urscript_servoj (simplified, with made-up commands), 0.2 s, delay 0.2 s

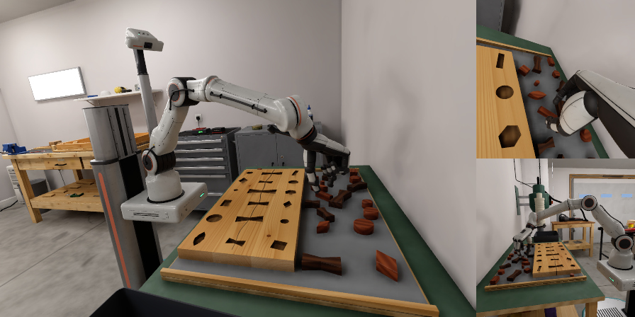R joints 19 35 74 23 70 -102, 750 -92 63, 4 4 -100, 71 71 5, 21, tips 21 37 176, 21 96 178, 9 62 106, -14 57 94, -30 56 84. Torso joints 394. Base. Camera 727 -876 369, -31 92 -25, 95 29 -10
servoj([0.3373, 0.6066, 1.2911, 0.4043, 1.2147, -1.7808])
rq_move(216)
set_thumb([0.021, 0.037, 0.176])
set_index([0.021, 0.096, 0.178])
set_middle([0.009, 0.062, 0.106])
set_ring([-0.014, 0.057, 0.094])
set_little([-0.030, 0.056, 0.084])
set_torso([0.394])
set_base([0.000, 0.000, 0.0000])

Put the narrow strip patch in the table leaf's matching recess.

servoj([0.3385, 0.6125, 1.3017, 0.4181, 1.1997, -1.7873])
rq_move(228)
set_thumb([0.021, 0.042, 0.176])
set_index([0.021, 0.091, 0.178])
set_middle([0.009, 0.062, 0.105])
set_base([0.000, 0.000, 0.0001])
